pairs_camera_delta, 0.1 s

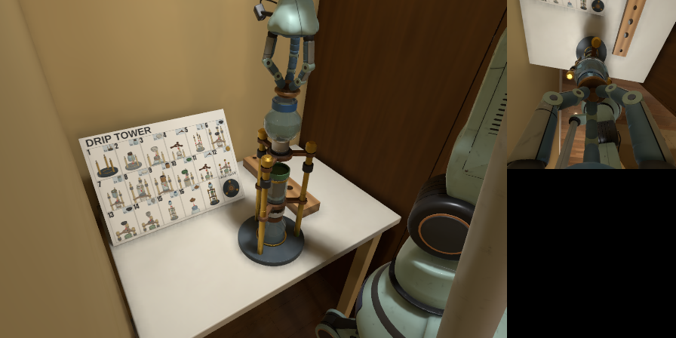R 69 -178 613, -4 82 57, 97 -10 21, 12, tips 0 -11 146, 14 8 146, -13 8 146. Base. Camera 659, 4 -82 -56

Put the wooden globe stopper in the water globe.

position x=-2 y=+3 z=+0 grip=-12 thumb thumb_x=+0 thumb_y=+10 thumb_z=-5 index index_x=-13 index_y=-8 index_z=-7 middle middle_x=+13 middle_y=-6 middle_z=-7 | base forward=+0 left=+0 turn_left=+0.0
